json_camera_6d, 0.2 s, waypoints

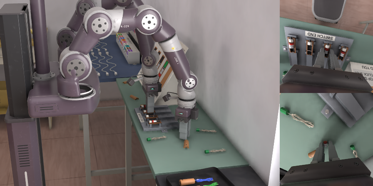R 172 160 1547, -1 93 36, 46 -32 83, 17. L 43 67 1727, 0 93 36, -19 -35 92, 17. Base. Camera 722, 0 -93 -36
{"right": {"position": [0.172, 0.160, 1.547], "rotation": [-0.886, -0.173, 0.430, 0.463, -0.319, 0.827], "gripper": 0.017}, "left": {"position": [0.043, 0.067, 1.727], "rotation": [-0.983, 0.065, -0.174, -0.186, -0.351, 0.918], "gripper": 0.017}, "base": [0.000, 0.000, 0.000]}

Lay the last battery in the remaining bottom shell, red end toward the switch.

{"right": {"position": [0.172, 0.160, 1.547], "rotation": [-0.892, -0.167, 0.419, 0.451, -0.321, 0.832], "gripper": 0.017}, "left": {"position": [0.043, 0.058, 1.726], "rotation": [-0.982, 0.058, -0.177, -0.186, -0.352, 0.917], "gripper": 0.034}, "base": [0.001, -0.001, 0.001]}
